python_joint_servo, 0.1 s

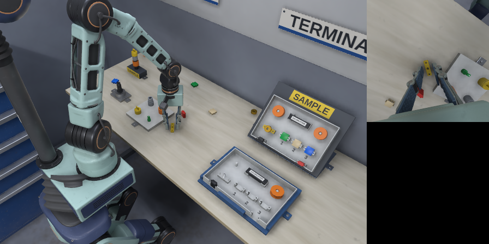R joints -24 14 -26 132 11 36 126, 376 3 25, 0 0 -100, -70 71 0, 30. Torso joints 253. Base. Camera -221 -679 905, 50 52 -69, 71 -71 -1
arm.servo_j([-0.417, 0.250, -0.446, 2.297, 0.184, 0.624, 2.198])
arm.gripper.move(0.030)
torso.move(0.253)
base.move(0.000, 0.000, 0.000)

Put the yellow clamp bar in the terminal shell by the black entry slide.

arm.gripper.move(0.000)
